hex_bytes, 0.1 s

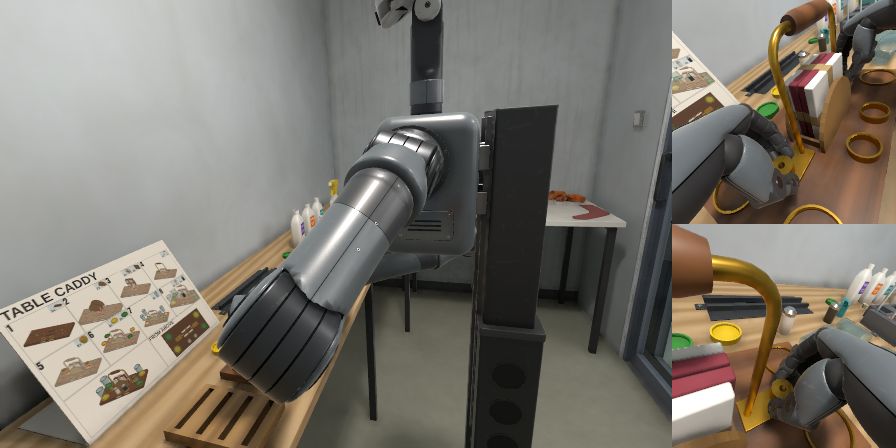R -112 493 928, -34 94 -8, -41 -7 91, 20, tips 17 29 124, 25 66 124, 6 66 125, -14 42 57. L -180 494 709, 25 93 25, 56 7 -83, 18, tips 17 -31 123, 25 -64 124, 6 -67 124, -13 -42 57. Base. Camera 545, -2 27 96, 100 6 0

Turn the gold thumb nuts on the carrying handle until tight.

8087FA8007EB80A844F207F77B481A7FD82080180082680D8008008007F87FF7FC7E77F583BF4A80284181A7FD7E380B8007E880D800800800800800800
